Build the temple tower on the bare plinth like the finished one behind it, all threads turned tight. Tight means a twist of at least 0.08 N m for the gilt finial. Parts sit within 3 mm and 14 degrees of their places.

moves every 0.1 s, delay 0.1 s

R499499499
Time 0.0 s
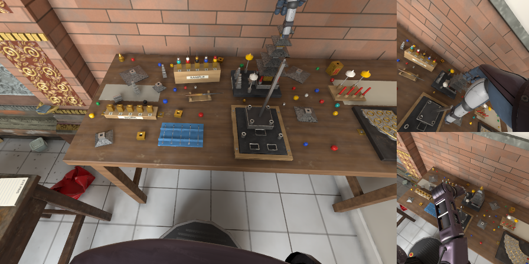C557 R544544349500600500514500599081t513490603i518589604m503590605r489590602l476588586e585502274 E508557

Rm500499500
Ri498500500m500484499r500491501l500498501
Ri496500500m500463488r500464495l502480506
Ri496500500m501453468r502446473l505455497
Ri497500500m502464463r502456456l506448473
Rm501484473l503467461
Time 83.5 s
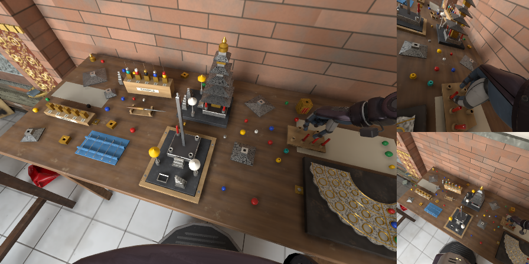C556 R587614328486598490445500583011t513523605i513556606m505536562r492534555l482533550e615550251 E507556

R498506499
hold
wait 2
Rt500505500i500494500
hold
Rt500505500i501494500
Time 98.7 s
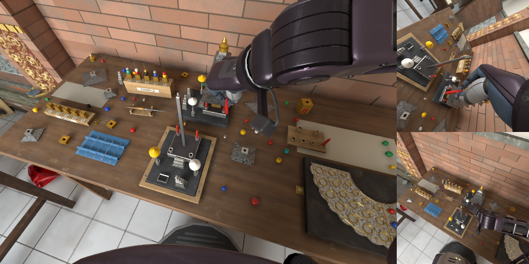C556 R512565315524591533413505549000t513531605i513547606m506536559r492534553l482534548e588514283 E507556

R449504491502492499500
R455516494501492499500
R461528497501493500500
R468540500500494501500e467521525
R473548503499494502500
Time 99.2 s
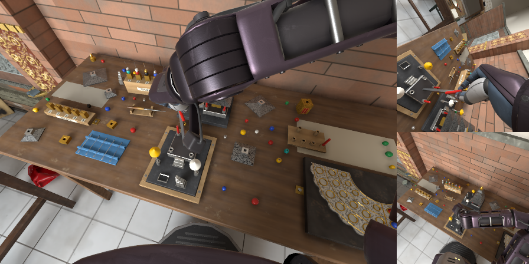C556 R487571312520590539407505537000t513531605i513547606m506536559r492534553l482534548e563514298 E507556

R480552505497495503500
R486554506496496504500
R494551507495497505500
R499545506495498505500
R501534504496499503500e506529504
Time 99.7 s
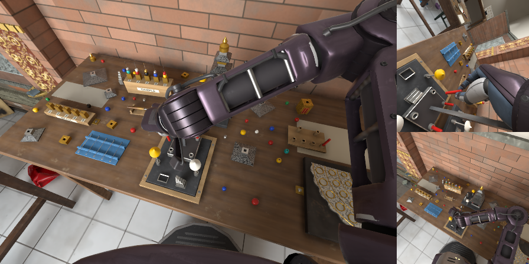C556 R479594314513593536405502530000t513531605i513547606m506536559r492534553l482534548e558531306 E507556

R500524500e502518503
R499511499
R499504499
hold
hold
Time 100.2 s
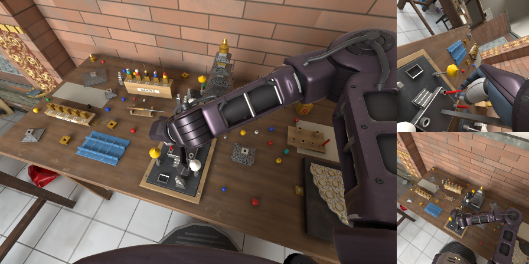C556 R479606315510594532404501529000t513531605i513547606m506536559r492534553l482534548e560541307 E507556

hold
R499500499501500502500
R500501499501500504500
R500501499501500505500
R501501500501500504500
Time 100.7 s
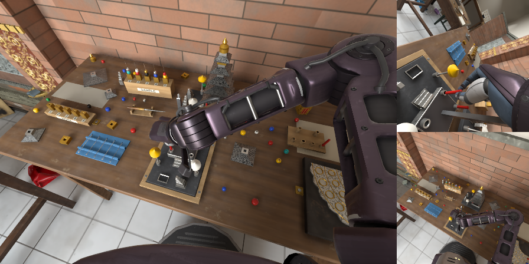C556 R479606315506594533404496529000t513531605i513547606m506536559r492534553l482534548e562543307 E507556

R500501500501500503500
R499501499
R499503499
R499505499
hold
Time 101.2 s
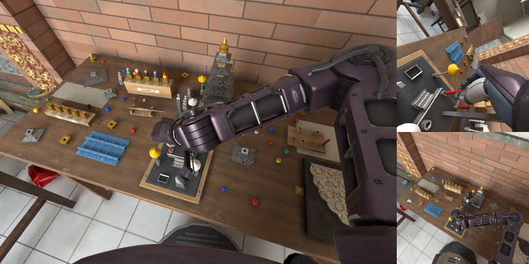C556 R480607315504594534405493529000t513531605i513547606m506536559r492534553l482534548e563546307 E507556

R499502500
hold
hold
hold
R499502499
R499504499
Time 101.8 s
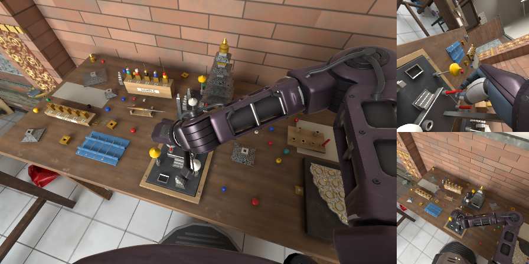C556 R479608315504594534405493529000t513531605i513547606m506536559r492534553l482534548e563547307 E507556

R499505499
R500505500
hold
Rt500503499i501497499
R499500499t500501500i500499500
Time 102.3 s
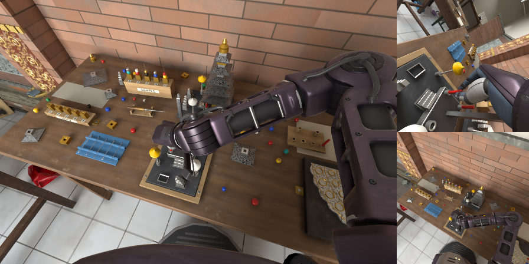C556 R480610315504594534405493529000t513531605i513547606m506536559r492534553l482534548e563549307 E507556

Rt500499500i500501500
Rt500497500i499503500
Rt500495500i499505500
Rt500491500i499510499m500500501r500500501l500500501
Rt500494500i499507499m500500502r500500502
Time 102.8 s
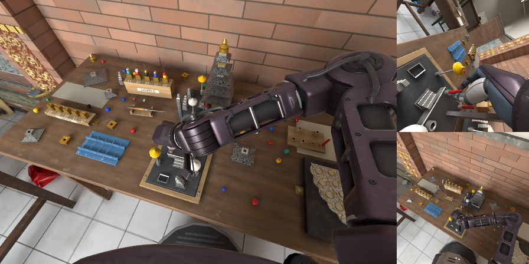C556 R480610315504594534405493529004t513527605i513551606m506536560r492534553l482534548e563549307 E507556

hold
Ri500501500m500500502l501499502
hold
R499499499
R499493497
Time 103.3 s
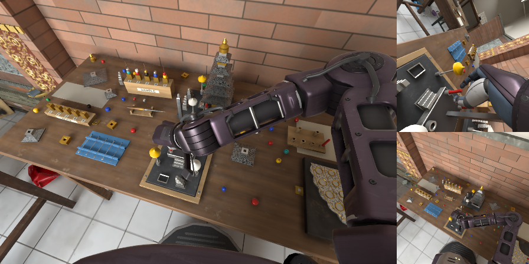C556 R480610315504594534405493529012t513522605i513556605m506536562r492534555l482533550e563549307 E507556

R499485494
R501477490499498499500t500501500
R505474486498496497500e503468496
R517475484495494496500
R530479483493492496500
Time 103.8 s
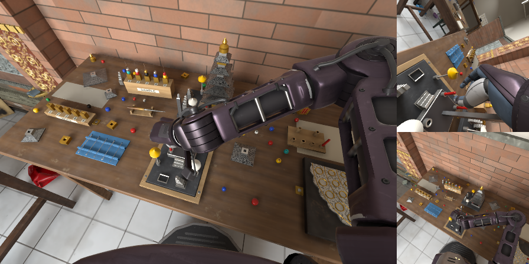C556 R481600311505594533403496526011t513523605i513556605m506536562r492534555l483533550e565537305 E507556

R544484486492491496500
R553490490492491496500
R558494497494493497500e553476459
R558497503496496498500e550481456
R558499508e546493455
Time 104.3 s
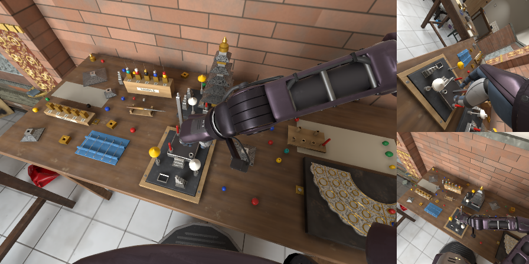C556 R505594306506597523401504513011t513523605i513556605m506536562r492534555l483533550e589525288 E507556

R558500511e548510453
R558501512501501500500e546521451
R558502511e542529450
R557503509502501500500
R558504508
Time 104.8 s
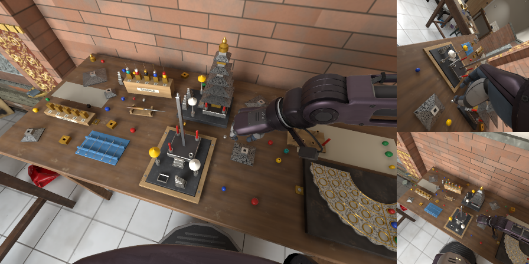C556 R531595311506597523401503513011t513523605i513556605m506536562r492534555l483533550e606531269 E507556

R558504507503500499500
R558504505503500499500
R559504504503500499500
R559504504503500499500
R559504504503499499500
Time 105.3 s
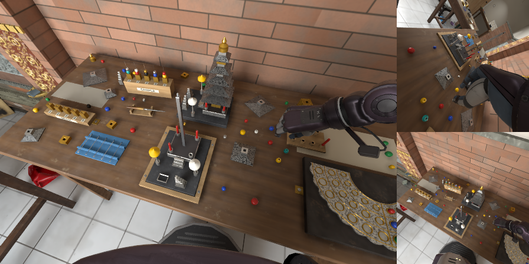C556 R560597314506596526401502514011t513523605i513556605m506536562r492534555l483533550e616543247 E507556

R557505504503499499500
R558506505503499500500
R556508506503499500500
R549512507503499500500
R537516508502499500500
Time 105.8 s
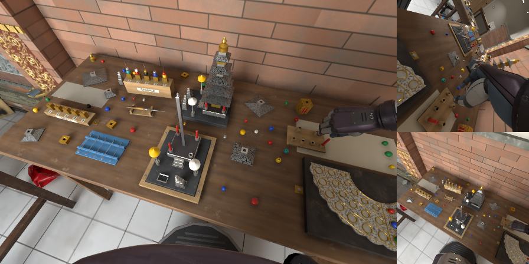C556 R592600317504595532401500513011t513523605i513556605m506536562r492534555l483533550e617548238 E507556

R522518508502499500500
R510517507
R503511504
hold
hold
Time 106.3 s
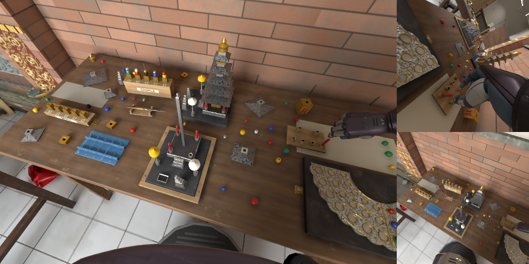C556 R601607320503594534401499511011t513523605i513556605m506536562r492534555l483533550e617549241 E507556

hold
hold
R499505501
R499511503
R499517505500500499500
R499518506
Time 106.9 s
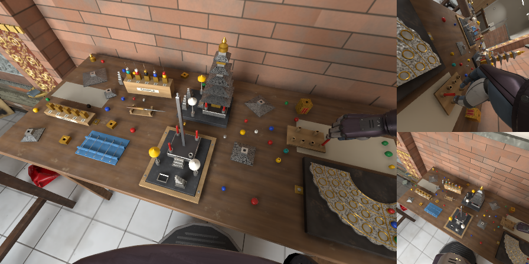C556 R601611321504594534401500512011t513523605i513556605m506536562r492534555l483533550e617549244 E507556

R499516505
R500511504
R500506502
hold
hold
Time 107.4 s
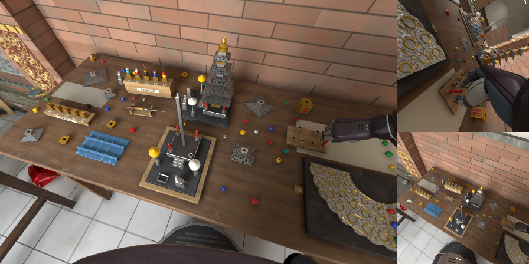C556 R601617322504594534401501511011t513523605i513556605m506536562r492534555l483533550e616550247 E507556

Rt500506500i500495500
hold
Rt500506500i501494500
Rt500506500i501494500
Rt500505500i501495500
Rt500505500i501494500
